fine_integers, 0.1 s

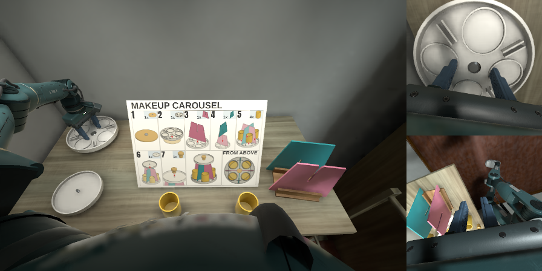R 317 -377 241, -7 25 -97, -97 -25 0, 25. L 438 645 35, -1 0 -100, -100 -4 1, 63. Base. Head 19 48. Camera 104 25 582, 63 22 -74, 33 -95 0
31667,-37694,24126,-23503,18184,3086,2523,43765,64462,3489,22633,-21700,-82,6278,0,0,0,3310,8378

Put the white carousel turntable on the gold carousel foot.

31674,-37683,24120,-23506,18183,3088,2523,43654,64156,3420,22629,-21705,-93,5667,18,7,-1,3331,8375
